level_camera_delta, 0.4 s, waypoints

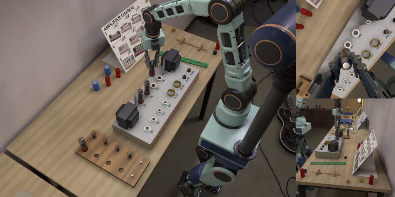R 15 970 976, -1 100 -1, 95 1 30, 28. Base. Camera 2040, 0 79 62, 100 0 0

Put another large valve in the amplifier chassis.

R507563506501501499492 B500500500
